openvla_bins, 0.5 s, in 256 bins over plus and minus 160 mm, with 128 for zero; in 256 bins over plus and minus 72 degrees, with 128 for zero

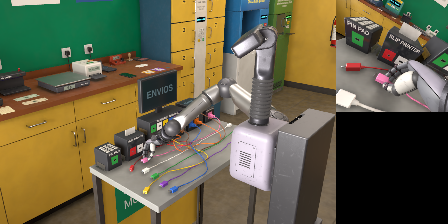R -94 209 1522, -28 95 14, -58 -28 76, 11, tips 12 26 104, 21 51 105, 5 47 104, -8 34 53. Base. Camera 1617, -1 -93 -36

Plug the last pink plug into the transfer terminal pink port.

128 112 121 128 128 128 0 128 128 128 128 127 128 128 127 127 128 128 126 128 128 128
